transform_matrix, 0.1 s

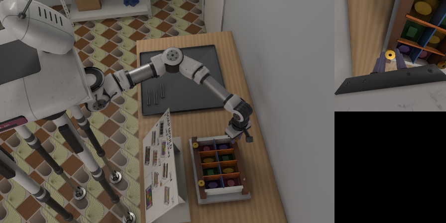R 767 -297 100, 0 0 -100, -98 -22 0, 26. Base. Camera 297 -845 1336, 16 55 -82, 93 -37 -7
matrix: 0.222 -0.975 0.002 0.767 -0.975 -0.222 0.003 -0.297 -0.002 -0.003 -1.000 0.100; gripper: 0.026
base: 0.000 0.000 0.000

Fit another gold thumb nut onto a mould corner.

matrix: 0.222 -0.975 0.002 0.768 -0.975 -0.222 0.003 -0.297 -0.002 -0.003 -1.000 0.098; gripper: 0.019
